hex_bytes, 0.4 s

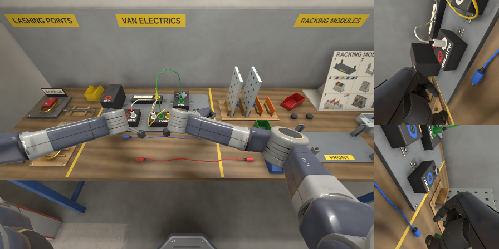R 101 525 441, 65 76 -1, 2 0 100, 16, tips 15 25 124, 15 68 125, 6 44 74, -10 40 66, -21 39 60. L -338 526 439, -65 76 1, -2 0 -100, 15, tips 16 -26 124, 15 -69 125, 7 -43 74, -10 -40 66, -21 -39 60. Base. Head 0 49. Camera 612, 0 75 66, 100 0 0

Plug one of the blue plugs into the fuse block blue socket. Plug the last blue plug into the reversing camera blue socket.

7F67FE809800800800D5D8008008008008008008008008008008008008008008008068027F2800800800D7B8008008008008008008008008008008008008008008008824A17F7800800
